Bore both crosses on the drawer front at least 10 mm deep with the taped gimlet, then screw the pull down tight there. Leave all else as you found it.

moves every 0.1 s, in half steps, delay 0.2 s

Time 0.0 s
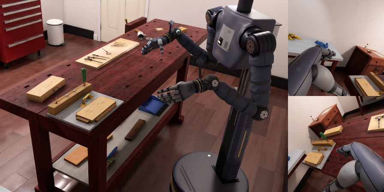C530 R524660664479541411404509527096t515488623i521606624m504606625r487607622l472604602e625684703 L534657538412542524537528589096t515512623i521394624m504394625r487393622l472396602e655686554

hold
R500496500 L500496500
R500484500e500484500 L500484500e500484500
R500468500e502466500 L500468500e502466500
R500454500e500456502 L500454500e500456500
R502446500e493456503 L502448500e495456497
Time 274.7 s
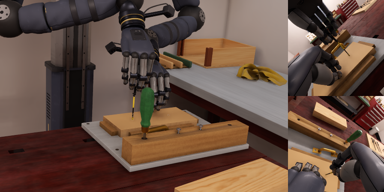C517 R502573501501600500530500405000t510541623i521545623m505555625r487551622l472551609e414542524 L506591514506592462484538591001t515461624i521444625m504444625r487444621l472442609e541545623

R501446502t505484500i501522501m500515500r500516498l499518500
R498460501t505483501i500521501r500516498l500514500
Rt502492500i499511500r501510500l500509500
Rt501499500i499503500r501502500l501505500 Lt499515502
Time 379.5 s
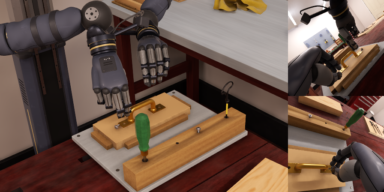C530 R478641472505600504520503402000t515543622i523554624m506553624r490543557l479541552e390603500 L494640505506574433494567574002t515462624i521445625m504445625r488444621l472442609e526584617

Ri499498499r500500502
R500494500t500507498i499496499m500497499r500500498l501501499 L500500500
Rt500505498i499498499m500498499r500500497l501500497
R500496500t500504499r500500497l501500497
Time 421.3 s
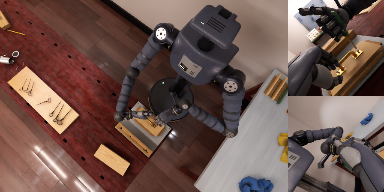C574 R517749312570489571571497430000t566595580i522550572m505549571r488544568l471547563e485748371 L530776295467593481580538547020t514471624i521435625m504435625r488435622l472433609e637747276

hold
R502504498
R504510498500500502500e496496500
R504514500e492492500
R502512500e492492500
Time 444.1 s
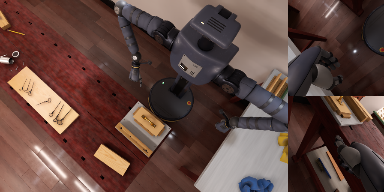C574 R490800374499600495487495401000t554600578i523547556m505545553r488542547l471544550e469700456 L652804295543582538561443555021t515471624i521435625m504435625r488435622l472433609e682679280

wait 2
Re506504506
hold
Re508506508
hold
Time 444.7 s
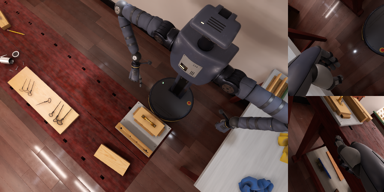C574 R490800374499600495487495401000t554600578i523547556m505545553r488542547l471544550e469700456 L652804294543582538561443555021t515471624i521435625m504435625r488435622l472433609e682679280

Re510508508
Re512508512 L500500500
Re514510514
Re514510514
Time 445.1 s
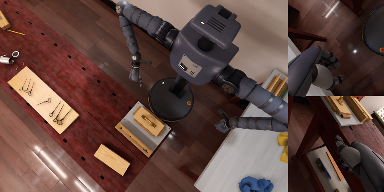C574 R490800374499600495487495401000t554600578i523547556m505545553r488542547l471544550e471701458 L652804294543582538561443555021t515471624i521435625m504435625r488435622l472433609e682679280

Re516512512
Re520514516
Re522516518
Re524516520
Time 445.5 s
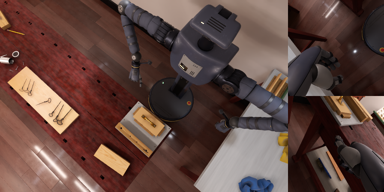C574 R490800374499600495487495401000t554600578i523547556m505545553r488542547l471544550e474704461 L652804295543582538561443555021t515471624i521435625m504435625r488435622l472433609e682679280

Re526518518
Re528520518
R496508510494502502500 L492504496496502506500
R488524530480508506500 L476510492488510522500
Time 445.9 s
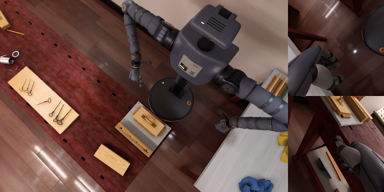C574 R490800374499600495487495401000t554600578i523547556m505545553r488542547l471544550e479707465 L652804295543582538561443555021t515471624i521435625m504435625r488435622l472433609e682679280

R484536548472512510500 L464514490484514532500
R485538554472512510500 L466514492484514532500
R488534546474510510500 L470514492484514530500
R486534540476510508500 L470516490484514528500
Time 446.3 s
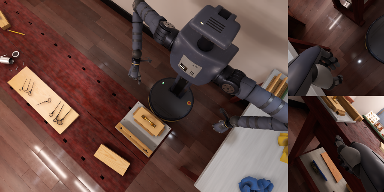C574 R487805380494598480481480404000t554600578i523547556m505545553r488542547l471544550e496713475 L646807292531591528573458555021t515471624i521435625m504435625r488435622l472433609e683681281

R484534538476510508500 L468516488484514528500
R484534540474510508500 L468516488484514530500
R484536544474510508500 L466516490484514530500
R486536544474510510500 L466516492484514530500
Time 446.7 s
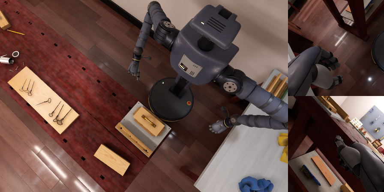C574 R484812389486592463476461411000t554600578i523547556m505545553r488542547l471544550e521723479 L639811289513598514584481550021t515471624i521435625m504435625r488435622l472433609e685686282

R486536544472512510500 L466516490484514532500
R479542550468514510500 L462520486482516536500
R477552558464514512500 L454524484478520542500
R477552558464514512500 L454526486478520542500e466574478
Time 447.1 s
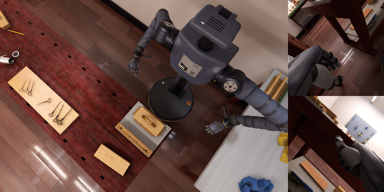C574 R480820398476581447472442424000t554600578i523547556m505545553r488542547l471544550e536734474 L631814287491600501591508542021t515471624i521435625m504435625r488435622l472433609e683693280

R481544550468512510500 L460522490480518536500
R488532536478510508500 L470514490486512526500
R494516518 L488508496494506512500
R498504506498500500500 L498502498
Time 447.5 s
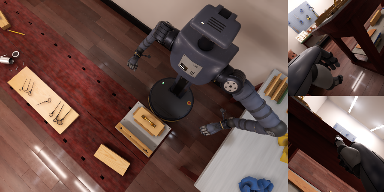C574 R475829409464563431471422444000t554600578i523547556m505545553r488542547l471544550e537750462 L621819283463592490589539526021t515471624i521435625m504435625r488435622l472433609e677708276

hold
hold
hold
Le508500508
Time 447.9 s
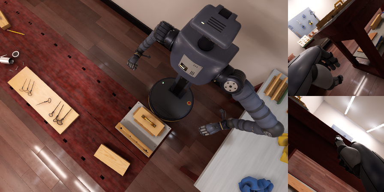C574 R475830410463561430471421446000t554600578i523547556m505545553r488542547l471544550e534753458 L620819283460591489588542524021t515471624i521435625m504435625r488435622l472433609e675711276

Le516502516
hold
Le514502516
hold
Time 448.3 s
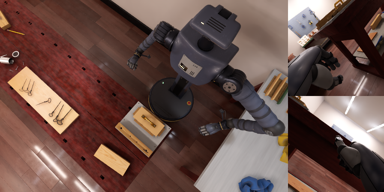C574 R475830410463561430471421446000t554600578i523547556m505545553r488542547l471544550e534753458 L620820283460591489588542524021t515471624i521435625m504435625r488435622l472433609e677711277

Le514502516
Le514502516
Le514500516
Le512502516
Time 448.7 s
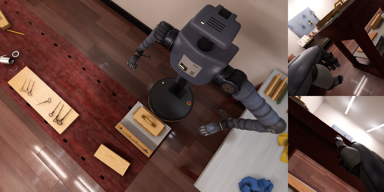C574 R475830410463561430471421446000t554600578i523547556m505545553r488542547l471544550e534753458 L620819283460591489588542524021t515471624i521435625m504435625r488435622l472433609e679711280

Le512504516
Le512504516
Le512504518
Le512504518
